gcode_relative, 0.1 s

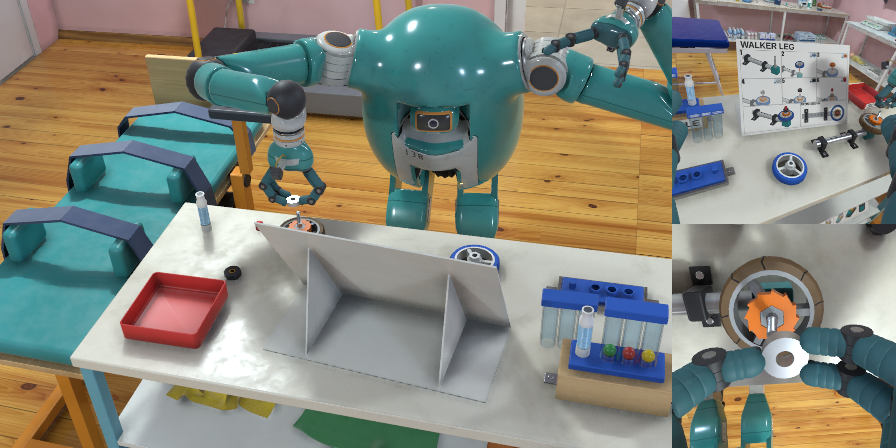R 500 -239 143, 0 -5 -100, -7 -100 5, 20, tips 0 -20 129, 12 17 131, -12 17 131. L 317 306 374, 84 -51 -19, -50 -86 11, 126, tips 0 75 145, 12 -74 147, -12 -74 147. Base. Camera 1863 209 1128, -78 -21 -59, -20 98 -8

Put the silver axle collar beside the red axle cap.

T1 G91 G1 X-6.2 Y-19.4 Z-0.8 A0.0 B0.0 C0.0 S5.1
